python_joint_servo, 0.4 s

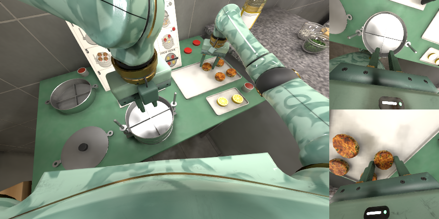R joints 72 25 -44 61 97 -130 -91, 626 -275 19, 0 0 -100, 36 93 0, 54. L joints 133 17 -101 127 140 -85 151, 311 28 175, 0 0 -100, 40 -92 0, 26. Torso joints 271. Base. Camera 158 -5 436, 46 -4 -89, -8 -100 0
right.servo_j([1.256, 0.433, -0.761, 1.071, 1.697, -2.267, -1.586])
right.gripper.move(0.054)
left.servo_j([2.327, 0.297, -1.758, 2.215, 2.450, -1.485, 2.636])
left.gripper.move(0.026)
torso.move(0.271)
base.move(0.000, 0.000, 0.000)

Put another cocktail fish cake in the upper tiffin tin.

right.servo_j([1.261, 0.433, -0.764, 1.075, 1.709, -2.277, -1.574])
right.gripper.move(0.048)
left.servo_j([2.327, 0.306, -1.759, 2.218, 2.452, -1.488, 2.632])
left.gripper.move(0.029)
